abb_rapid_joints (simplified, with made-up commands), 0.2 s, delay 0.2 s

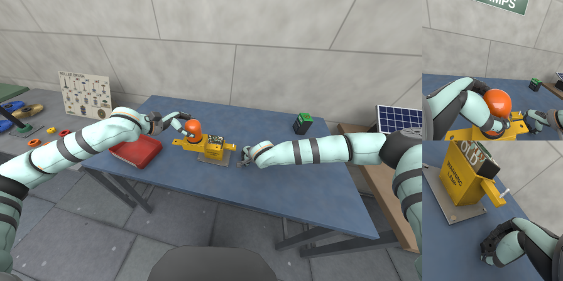R joints 81 53 -97 109 53 -67 112, 505 -137 856, 0 0 -100, 100 8 0, 23, tips 12 21 105, 19 57 105, 4 55 105. L joints 50 62 -40 121 73 -48 99, 490 78 1065, -3 -82 -57, -100 3 0, 48, tips 14 -7 104, 18 -67 105, 3 -68 105. Torso joints 265. Base. Camera 131 5 1392, 68 2 -73, 3 -100 0
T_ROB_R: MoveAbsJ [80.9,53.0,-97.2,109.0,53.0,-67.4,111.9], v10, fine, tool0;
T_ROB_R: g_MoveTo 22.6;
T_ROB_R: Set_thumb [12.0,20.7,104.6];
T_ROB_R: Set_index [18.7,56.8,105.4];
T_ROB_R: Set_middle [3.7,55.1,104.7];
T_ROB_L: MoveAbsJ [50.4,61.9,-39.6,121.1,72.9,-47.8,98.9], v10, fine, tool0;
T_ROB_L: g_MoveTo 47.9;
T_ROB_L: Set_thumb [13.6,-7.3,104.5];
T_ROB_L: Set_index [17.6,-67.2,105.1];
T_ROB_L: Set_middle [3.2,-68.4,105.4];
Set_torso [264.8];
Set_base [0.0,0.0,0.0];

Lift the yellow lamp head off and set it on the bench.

T_ROB_R: MoveAbsJ [81.0,52.9,-97.2,109.0,53.0,-67.4,111.9], v10, fine, tool0;
T_ROB_R: g_MoveTo 7.8;
T_ROB_R: Set_thumb [16.0,42.7,97.6];
T_ROB_R: Set_index [17.4,42.4,100.7];
T_ROB_R: Set_middle [3.6,49.8,102.8];
T_ROB_L: MoveAbsJ [39.9,52.7,-42.3,127.1,53.4,-51.4,107.2], v300, fine, tool0;
T_ROB_L: g_MoveTo 33.4;
T_ROB_L: Set_thumb [15.3,-28.3,101.5];
T_ROB_L: Set_index [17.1,-53.8,103.1];
T_ROB_L: Set_middle [3.6,-60.2,103.5];
Set_base [0.0,-0.1,0.0];
